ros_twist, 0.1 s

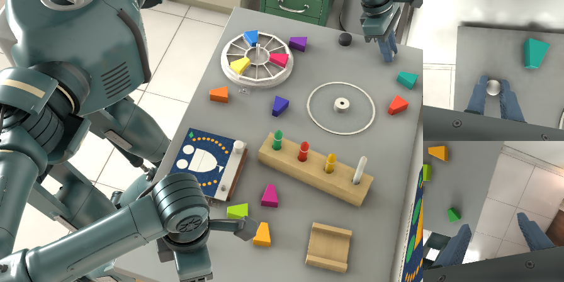R 382 -344 962, 4 2 -100, 53 -85 1, 72. L 608 384 799, 43 -8 -90, -18 -98 1, 19. Base. Camera 537 -687 1830, -19 55 -82, 94 33 -1

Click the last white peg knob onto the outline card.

right_twist: {linear: {x: 0.000, y: 0.000, z: 0.000}, angular: {x: 0.00, y: 0.00, z: 0.00}}
right_gripper: {position: 0.072}
left_twist: {linear: {x: 0.000, y: 0.001, z: 0.060}, angular: {x: 0.00, y: 0.00, z: 0.00}}
left_gripper: {position: 0.008}
cmd_vel: {linear: {x: 0.000, y: 0.000}, angular: {z: 0.00}}
